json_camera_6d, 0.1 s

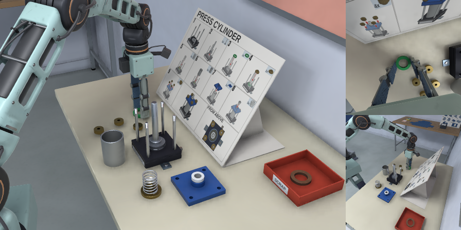R -96 -25 1252, 2 84 54, 43 48 -76, 48. Base. Camera 1474, -1 -84 -54
{"arm": {"position": [-0.096, -0.025, 1.252], "rotation": [0.901, -0.244, 0.358, 0.433, 0.477, -0.765], "gripper": 0.048}, "base": [0.000, 0.000, 0.000]}

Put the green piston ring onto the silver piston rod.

{"arm": {"position": [-0.096, -0.031, 1.248], "rotation": [0.901, -0.243, 0.358, 0.433, 0.477, -0.765], "gripper": 0.039}, "base": [0.000, 0.000, 0.000]}
